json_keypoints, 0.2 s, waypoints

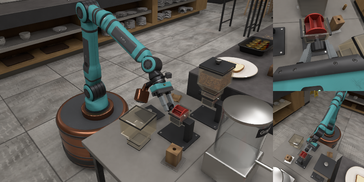R 764 -269 135, 61 -40 -68, -30 -92 27, 40. Camera 1035 -1035 752, -42 72 -54, 87 49 -3
{"arm": {"points": [690.8, -221.0, 216.9, 773.1, -241.5, 126.8, 755.0, -296.6, 143.0]}}

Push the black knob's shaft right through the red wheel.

{"arm": {"points": [697.3, -223.4, 217.1, 778.3, -248.5, 128.6, 763.2, -294.5, 142.1]}}
